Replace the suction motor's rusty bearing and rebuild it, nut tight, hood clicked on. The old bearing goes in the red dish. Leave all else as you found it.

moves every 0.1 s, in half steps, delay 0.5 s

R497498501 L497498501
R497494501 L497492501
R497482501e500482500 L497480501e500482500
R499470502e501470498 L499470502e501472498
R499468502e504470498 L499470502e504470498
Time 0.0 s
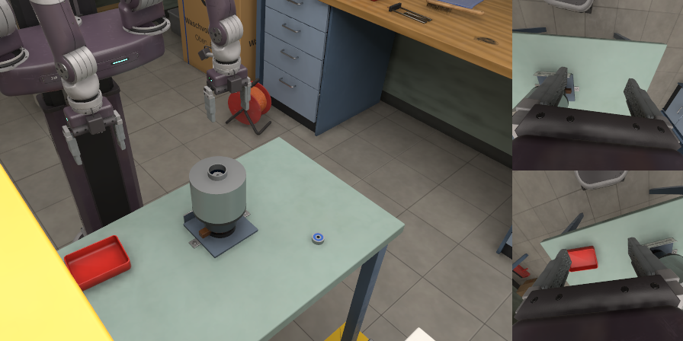C541 R410667456500600500583500555094e389544470 L483668502500600500583500555094e463546519

Re501484498 L496484502e502484497
R497494501 L497494501
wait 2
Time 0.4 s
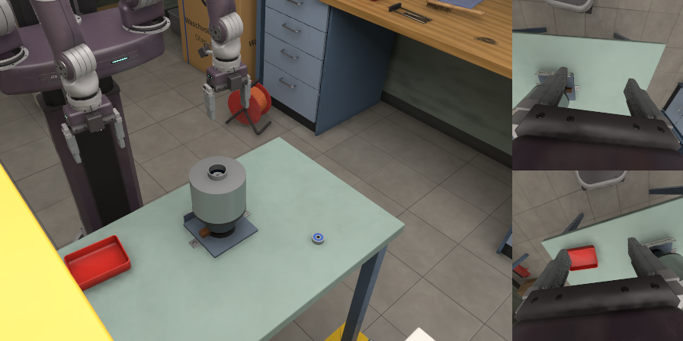C541 R410664456500600500583500555094e388543470 L483665502500600500583500555094e463544519

hold
hold
B505503502
B517509507
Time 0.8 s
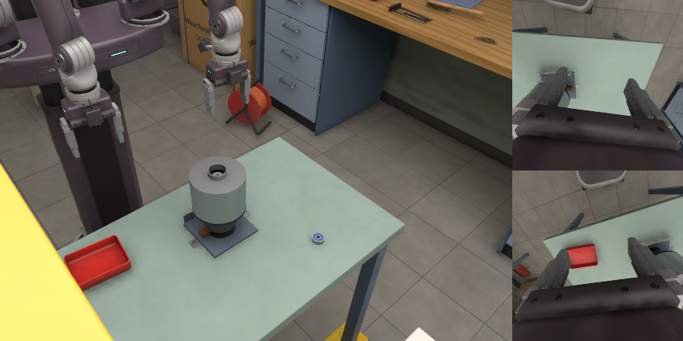C541 R410661456500600500583500555094e389539470 L483662502500600500583500555094e464540518

B530516512
B542522516
B549526519
B553528521
B551528520
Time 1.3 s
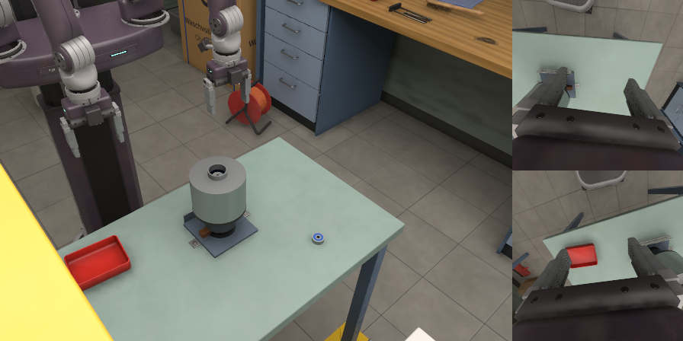C541 R411661456501600500583500556094e389539470 L484662502501600500583500555094e464540518

B545525518
B535519514
L491494505 B523512509
hold
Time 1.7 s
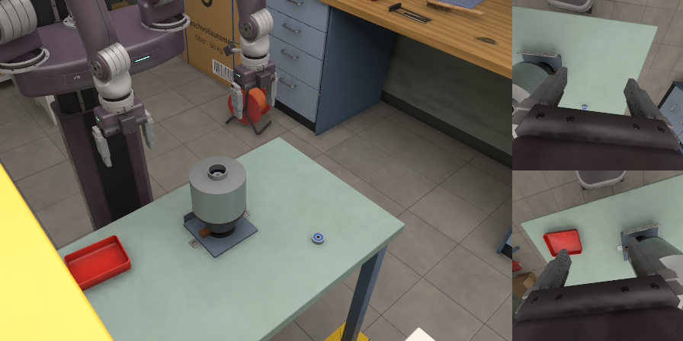C541 R433661447500600500580500560094e408539462 L504662497500600500580500559094e481541513

hold
hold
hold
hold
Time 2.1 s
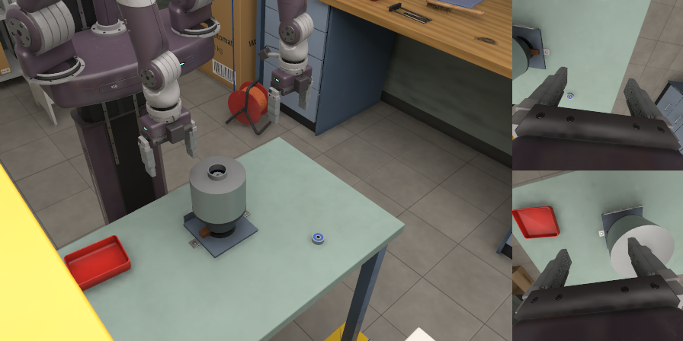C541 R456661441500600500577500563094e431539454 L524663494500600500577500563094e501540509

hold
hold
hold
hold
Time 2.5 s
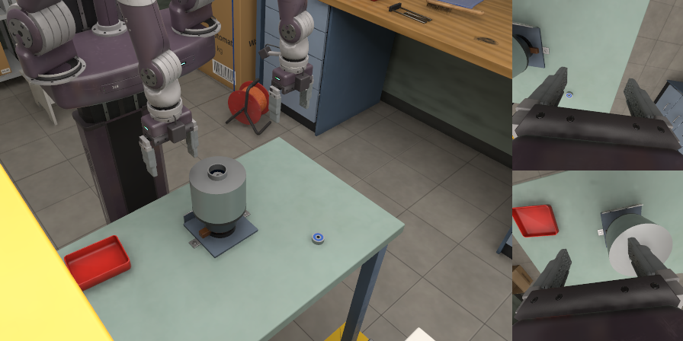C541 R455661441501600500577500564094e433538453 L524662494501600500577500563094e503540509

hold
R496500499500502500495 L494498498500500500492
R488502487500510500500 L483498480
R475506476500520500488 L464498462500500500482
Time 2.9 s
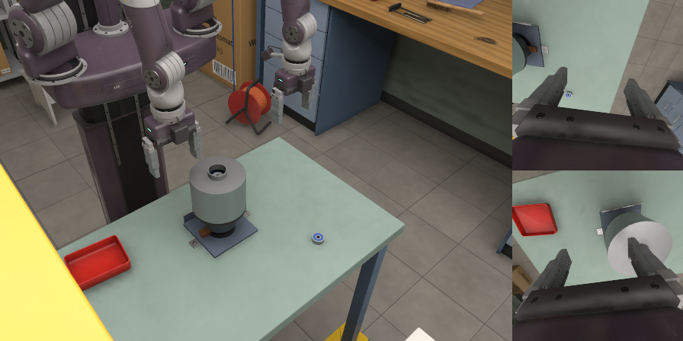C541 R457661441500600500577500564094e434539453 L525663494500600500577500563094e503540509

R463508466500528500500 L447496445
R456510460500532500493 L435494434500500500488
R453510457500534500500 L432494429
R455510457498536499493 L435496429500500500488
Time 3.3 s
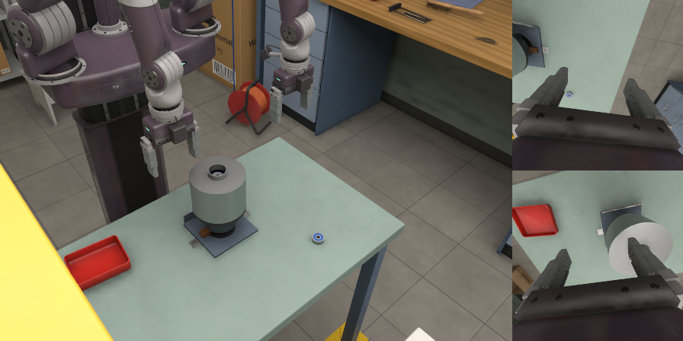C541 R456661441500600500578500563089e434539453 L524662494500600500577500563086e503540508

R457510458497536500500 L435496429
R456512460499536502493 L435496429497500500488
R457512458500534500500 L433496430
R455510457500534500493 L433496430499500502489
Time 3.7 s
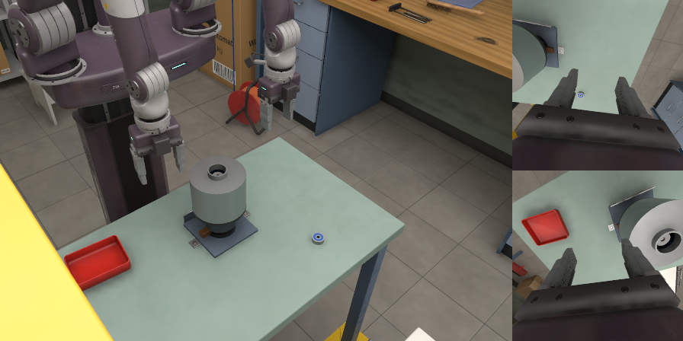C541 R449663433500600500589500545075e431540447 L513662481500600500577499564063e497540501

R455510457499534502500 L435496429
R458510459499534502496 L438496431499500502494
R465508467499528502500 L447496445
R475506476499520502500 L461496459
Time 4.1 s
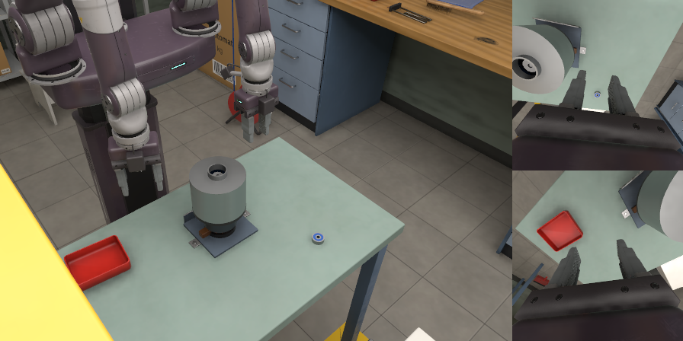C541 R440666424500600500598500521061e426541439 L500661466501600500577499564039e487540493

R486502488497512500500 L481498479
L494498495
R500498503500500500500 L500498503
R502498504
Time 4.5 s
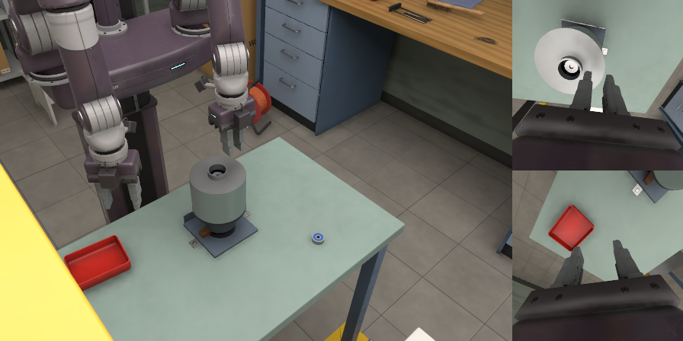C541 R431669415500600500600500496050e421544431 L487661452501600501577499564022e478543485

hold
hold
hold
R499496504
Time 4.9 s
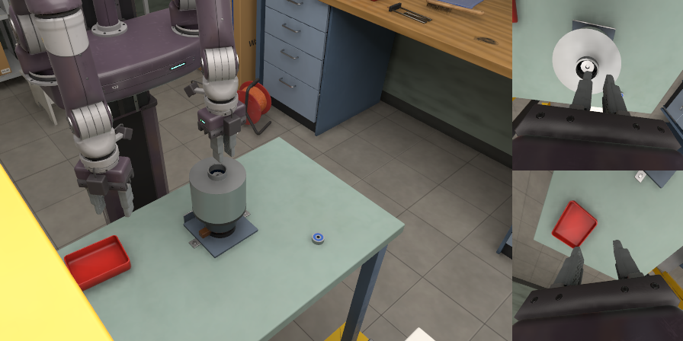C541 R428669412500600499599500489050e418545429 L483660448501600500577499564022e474544483

hold
L499496504
R500498503
L500498503
hold
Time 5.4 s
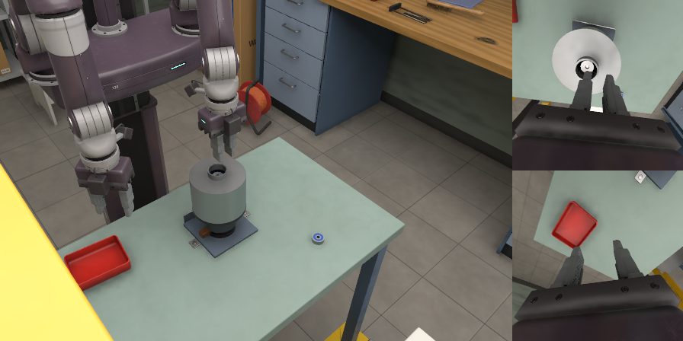C541 R429669412500600500599500489050e418545429 L483660448500600500577500564022e474544483

L500508500
L498526499
L497536500
L499534502
L500530500
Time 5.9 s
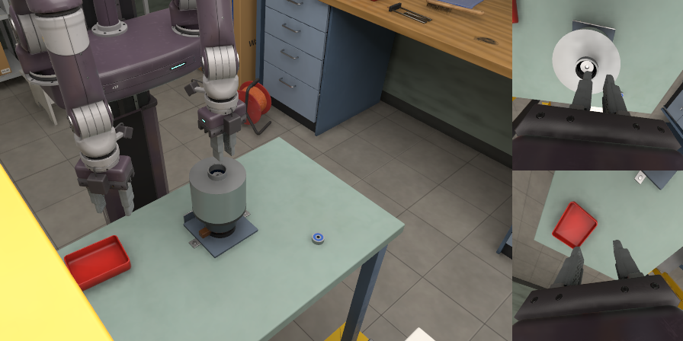C541 R429669412500600500599500489050e418545429 L483660448500600500577500564022e474543483

L499528502
L497520503
L499508504
hold
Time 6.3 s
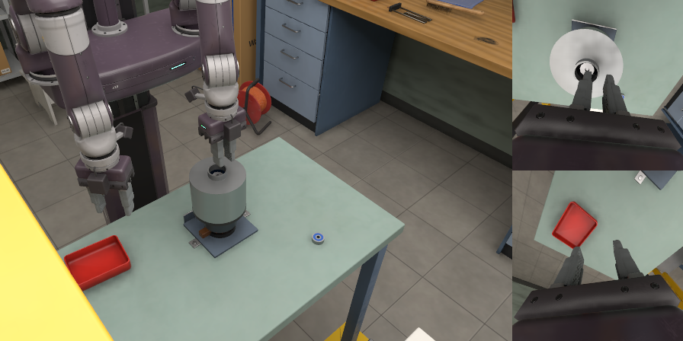C541 R429669412500600500599500489050e418545429 L483665448500600501577499564022e475547480

hold
L500498503500500500479
hold
hold
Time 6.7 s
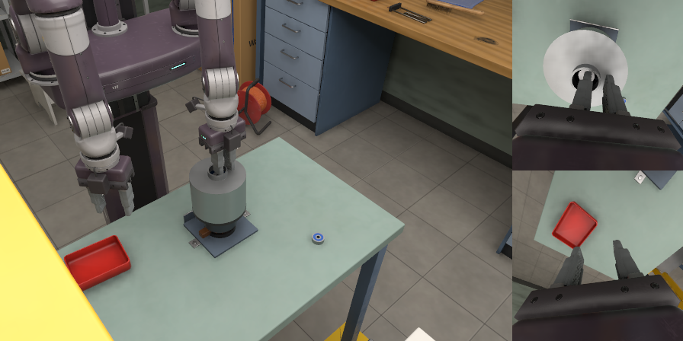C541 R429669412500600500599500489050e418545429 L483671447500600500577500564022e475551477

hold
R500498503500506500500 L500496503
R500498503500518500500 L500490503
R500498503500528500500 L500484503
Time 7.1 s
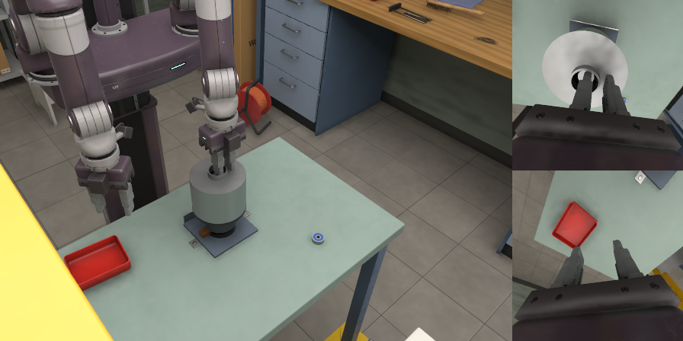C541 R429669412500600500599500489050e418545429 L483671447500600500577500564013e475551477

R500498503499534502500 L500480503
R499498504499538502500 L500472503
R498496506498540499500 L500466503
R498498506498540499500 L499464504
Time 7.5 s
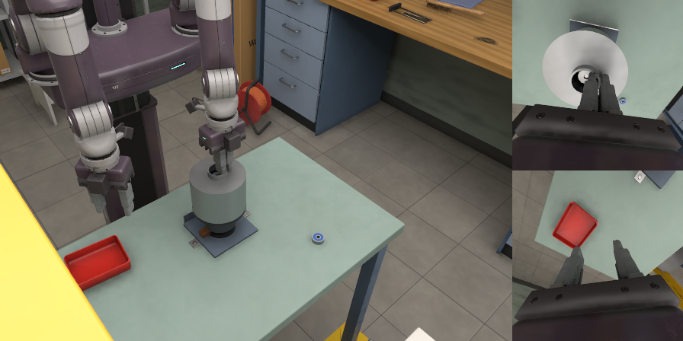C541 R429669412500600500599500488050e418545429 L483671447500600500577500564008e476551477

R500500503500538500500 L500464500
R503500500500538500500 L501456498
R500498500500538500500 L501452498
R499498502500538500500 L500446503
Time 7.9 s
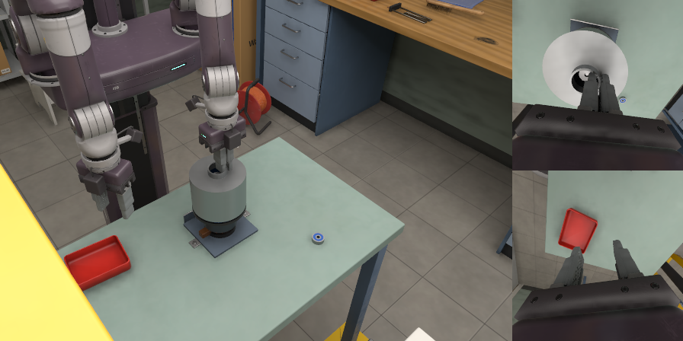C541 R429669412500600500592500461050e418545429 L483668447500600500577500564008e475550478

R499498504500540500500 L499436504
R499498504499536502500 L499436502
R500496503499528502500 L499448502
R502498501500518500500 L499466502
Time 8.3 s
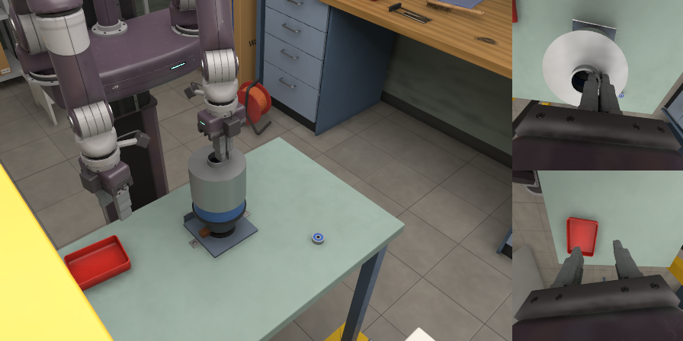C541 R429669412500600500578500437050e418545429 L483660447500600500577499564008e474545482

L500484503
R499498502
hold
hold
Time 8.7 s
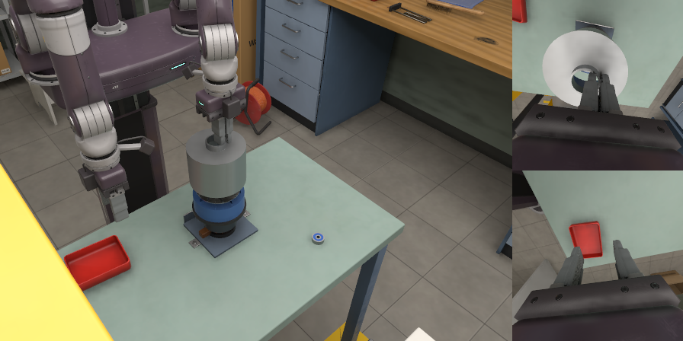C541 R428669413499600500558500419050e418545429 L483648447500600500577499564008e473537489

hold
L531498510
R505498504500502500500 L564498520
R528498519500512500500 L590498527
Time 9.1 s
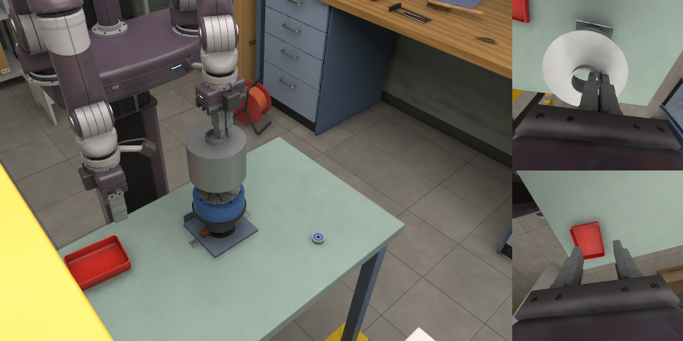C541 R429669412500600500553500415050e418545429 L483645447500600501577499564008e472535491

R554496535499520502500 L603498530
R575494551499528502500 L611498534
R587492558498534499500 L611498534498500499500
R591492562498536499500 L609498532
R591494562500536500500 L609496532
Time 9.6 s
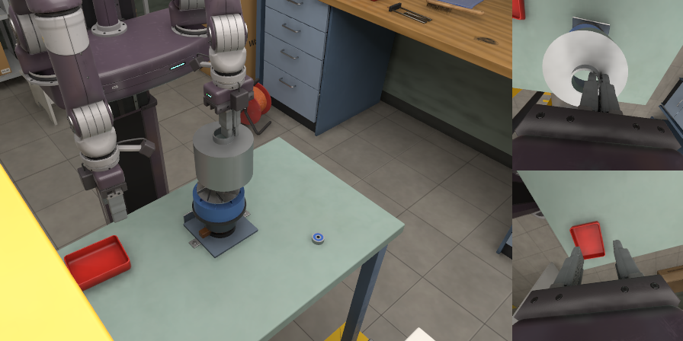C541 R429669412500600500553500415050e418545429 L489645449500600500577500564008e476535492

R593494561501536498500 L609496532
R593494561501536498500 L607498531
R593494561501536498500 L609498530
R588494560501534498500 L607500531
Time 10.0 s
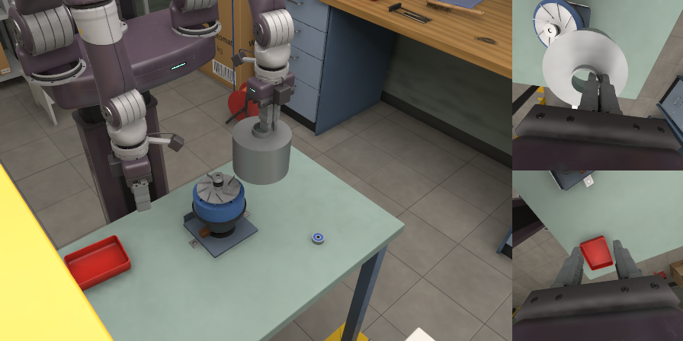C541 R443668421499600499536500407050e428545437 L511646455500600500577500564008e487537495

R575494551500528497500 L606508530
R557496538500522497500 L600524530
R530498520501514498500 L580552523
L557578517
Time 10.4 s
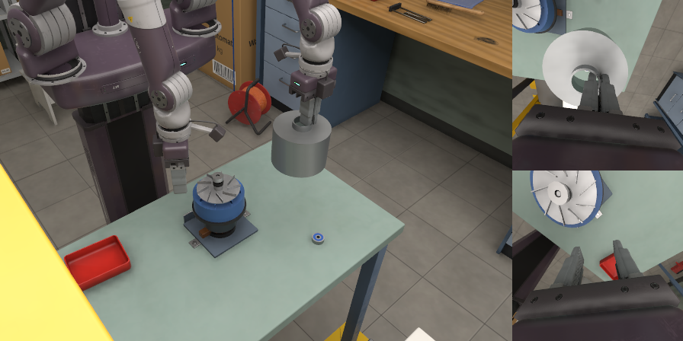C541 R463667434499600499511499401050e439546448 L534645461500600500577500564008e499541498

R497498500 L530596508
L510606503
L499610502
L496608502
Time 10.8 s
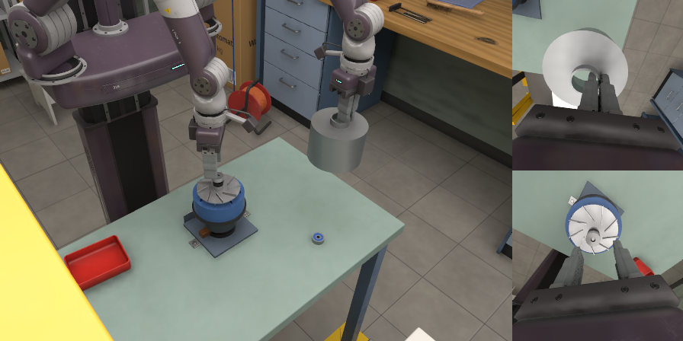C541 R479667444499600499490499400050e446549456 L556648468500600500577500564008e512549500

L496602502
L496592502
L496566499
L496540499
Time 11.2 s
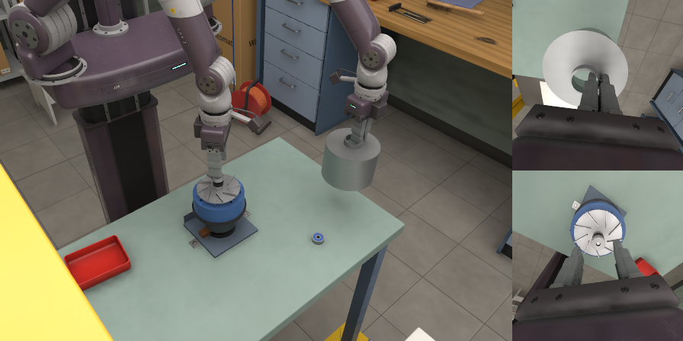C541 R480666445499600500488500401050e446549457 L565667470500600500577500564008e521564498

L496516499
hold
hold
hold
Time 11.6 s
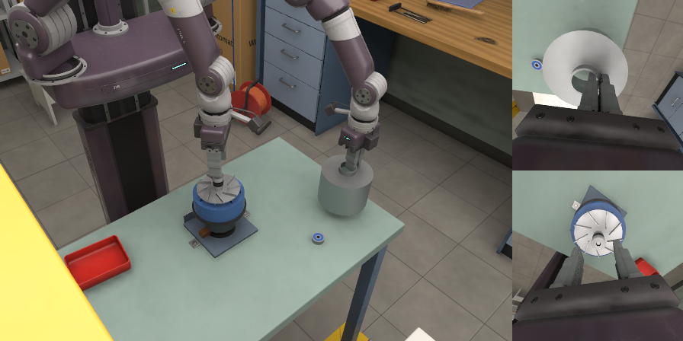C541 R480666445499600500488500401050e446549457 L565689470500600500577500564008e525580496

hold
hold
R497498497
hold
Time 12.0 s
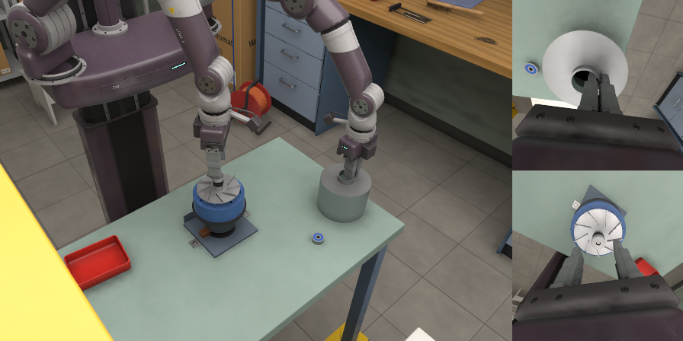C541 R480666445499600500488500401050e446549457 L565694470500600500577500564008e526585495

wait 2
R497520500500500500492
R497542500
R497548500
R497538500
R497520500
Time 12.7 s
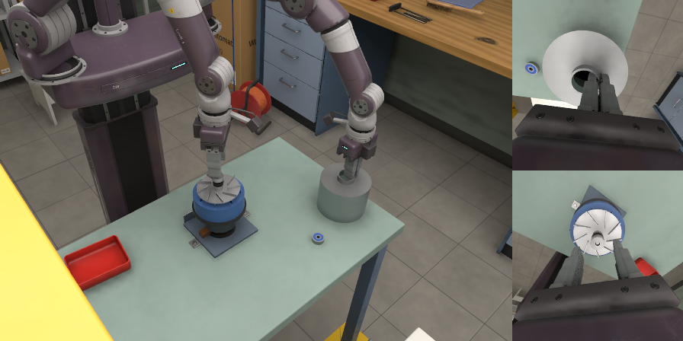C541 R480666445499600500488500401050e446549457 L565694470501600500577500564008e526585495

R497506500
hold
R497498500500500500460 L496506502500500500513
R497498500500500500460
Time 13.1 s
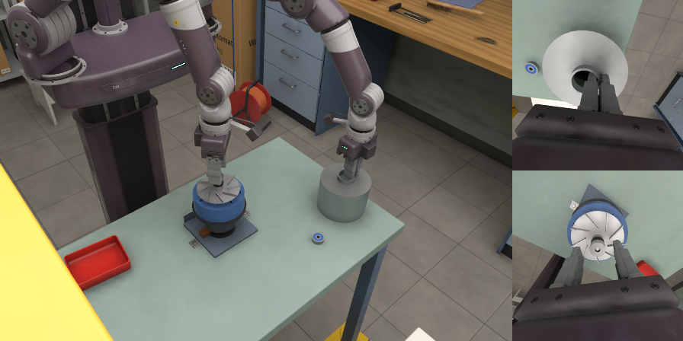C541 R480673445499600500488500401050e449554456 L565694470501600500577500564008e526585495

R497498500500500500490
R497498500500500500490
R497498500500492500490 L497500500
R497498500500454500500 L497482500
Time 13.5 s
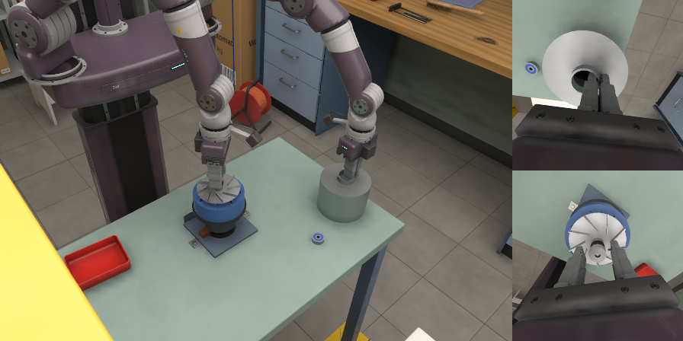C541 R480676445499600500488500401042e451556455 L565694470501600500577500564008e526585495

R497498500500410500500 L496460502
R497498500501386498500 L488436505
R497498500501382498500 L472426511
R497498500501384498500 L456430518
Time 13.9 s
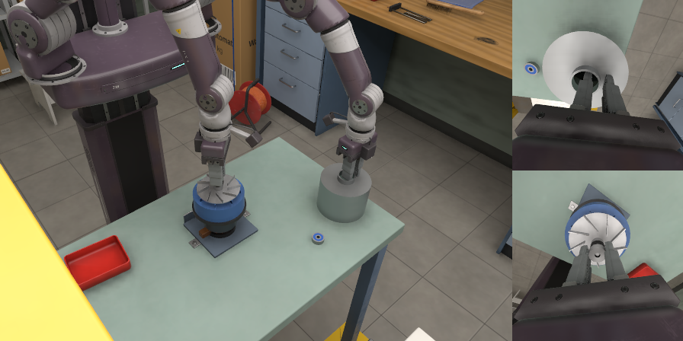C541 R480676445499600500488500401026e450556455 L565694470501600500577499564020e526585495

R497498500501386498500 L444442523
R497498500503386500500 L431456528
R497498500502384501500 L424468530
R497498500502384501500 L420476532
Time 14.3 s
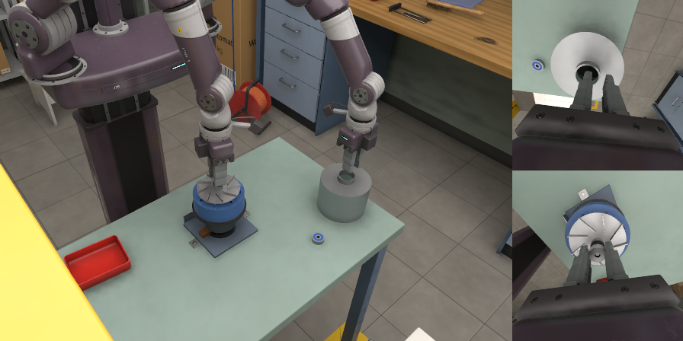C541 R480676445499600499549500413026e450556455 L564685470501600500577499564021e525578496

R497498500502384501500 L419482533
R497498500502384501500 L419486533
R497498500502384501500 L419488533
R497498500502384501500 L420488532
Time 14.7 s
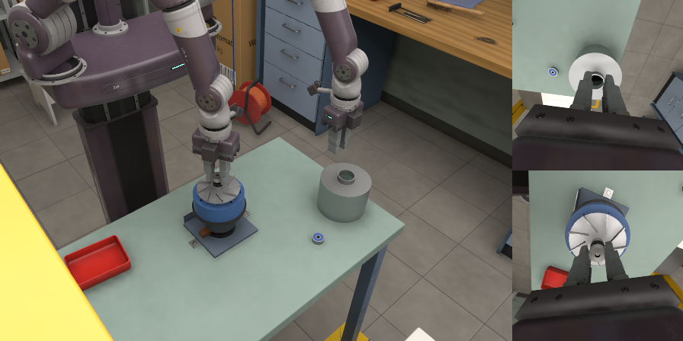C541 R480676445500600499597500477026e450556455 L552675475501600499577499564021e518562498

R497498500500384500500e500502500 L425488533e476470503
R497498500500384500500 L438490526
R497498500502384501500 L456494518
R497498500502384501500 L474496509
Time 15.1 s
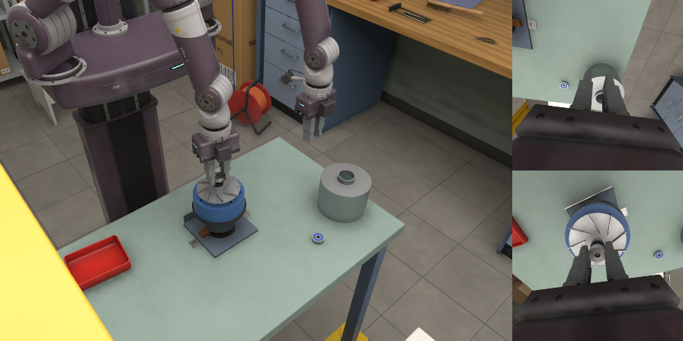C541 R480676445500600500582500557026e450556455 L536671482501600499577499564021e511553501

R497498500503384500500
R497498500503386500500
R497498500502386501500
R497498500500384500500
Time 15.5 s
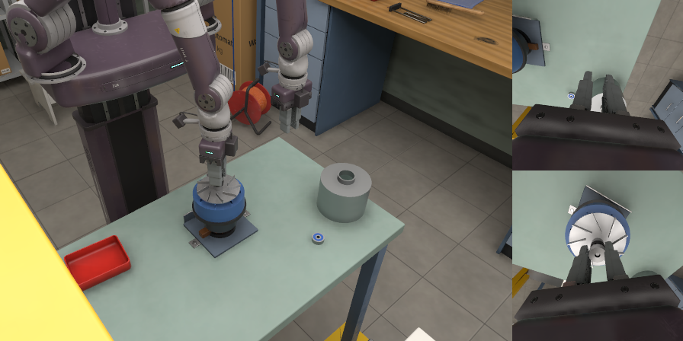C541 R480676445500600500512500599026e450556455 L523669488501600500577499564021e505546502

R497498500502384501500
R497498500502384501500
R497498500502384501500
R497498500502384501500
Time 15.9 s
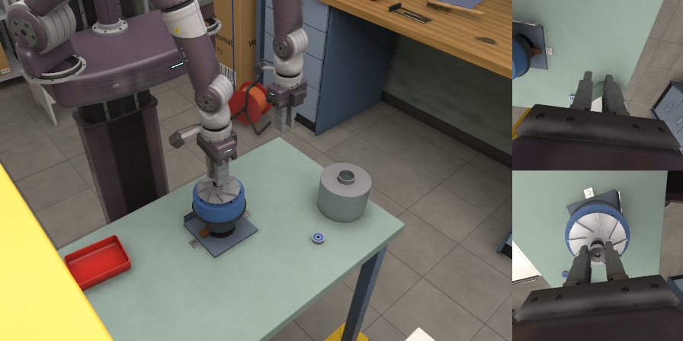C541 R480676445500600500435500576026e450556455 L521669489501600500577500564021e504545502

R497498500502384501500
R497498500500384500500
R497498500500392500510
R497498500500432500500
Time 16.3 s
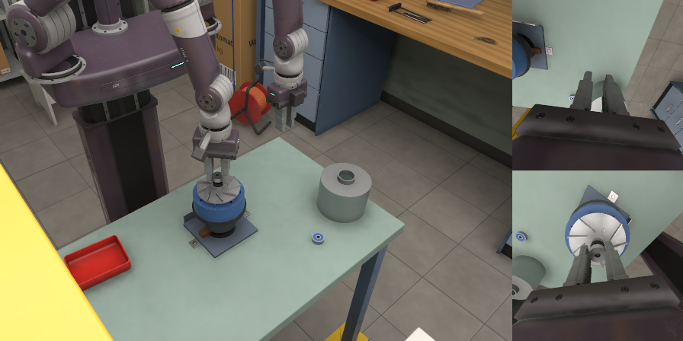C541 R480676445500600500400500502026e450556455 L521669489501600500577500564021e504545502

R497498500500474500500
hold
hold
hold
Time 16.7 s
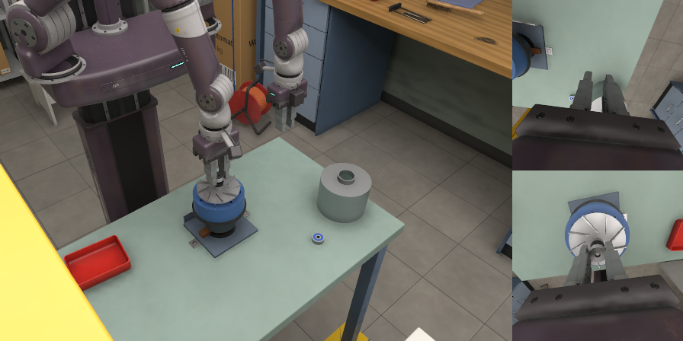C541 R480676445500600500431500427030e450556455 L521669489501600500577500564021e504545502

hold
hold
L496498499
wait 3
R497498500500546500500
R497498500500592500500
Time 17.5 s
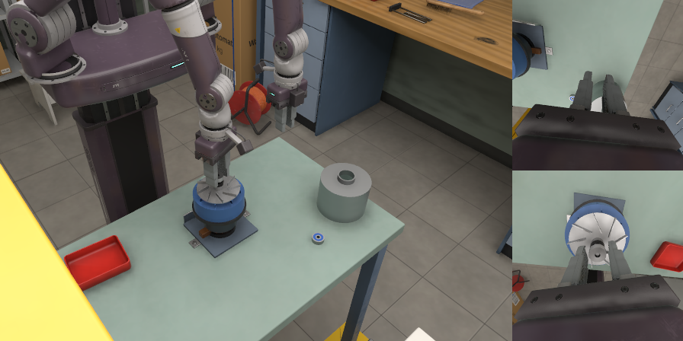C541 R480676445499600500447499415036e450556456 L521669489501600500577500564021e504545502

R497498500500614500500
R497498500500614500500
R497498500498616499500
R499500502498616499500
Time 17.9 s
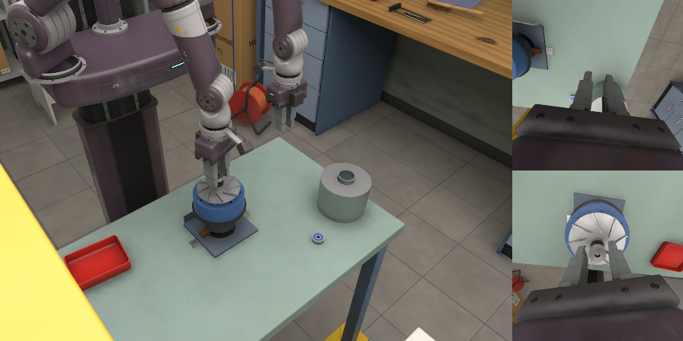C541 R480676445499600500445499417036e450556456 L520669488501600500577500564021e504545502

R499500502500616500500
R497498500500614500500
R497498500499614502500
R497498500499614502500
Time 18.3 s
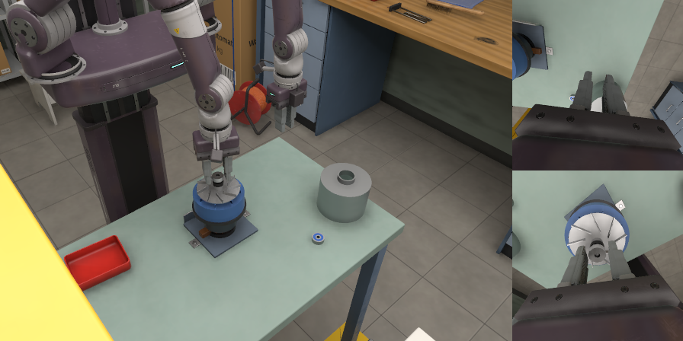C541 R480676445500600501402500482036e450556455 L520669488501600500577500564021e504545502

R497498500500616500500
R497498500498616499500
R497500500500616500500
R499500502500616500500
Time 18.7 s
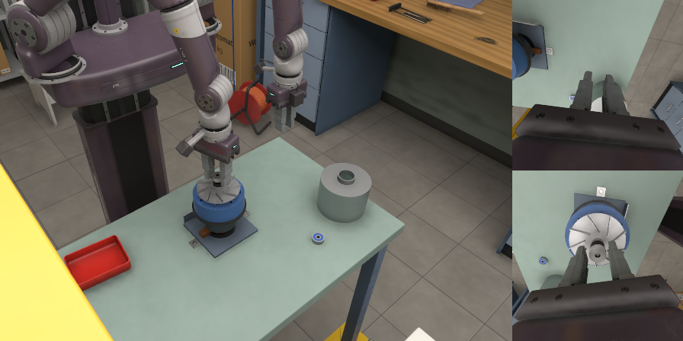C541 R480676445500600500421500561036e449556455 L520669488501600500577500564021e504545502

R497498500500616500500
R497498500500616500500
R497498500500616500500
R497498500500614500500
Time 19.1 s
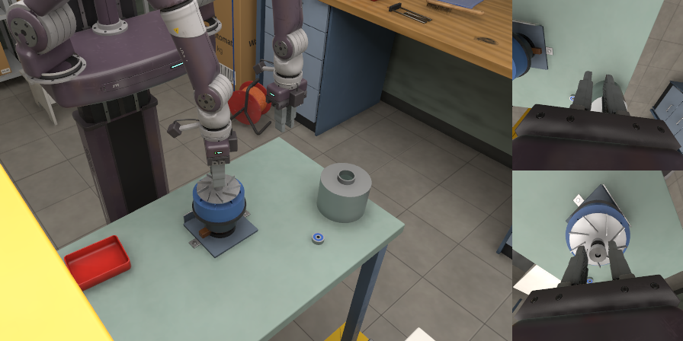C541 R480676445500600500492500600036e449556455 L520669488501600500577500564021e504545502

R497498500498614499500
R497498500497616500500
R496500502499616502500
R497500500500616500500
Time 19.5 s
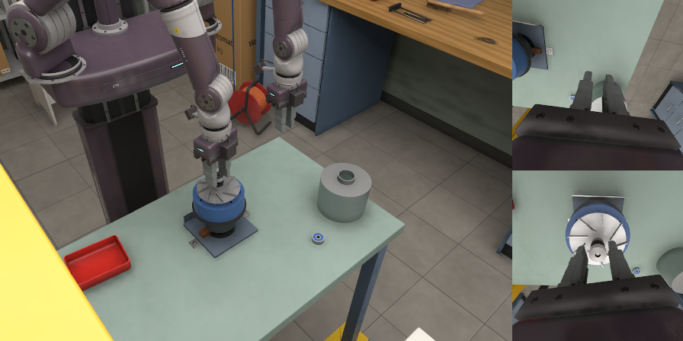C541 R480676445500600500569500572036e449556455 L520669488501600500577500564021e504545502

R497498500498616499500
R499498502498616499500
R499498502498614499500
R497498500500614500500
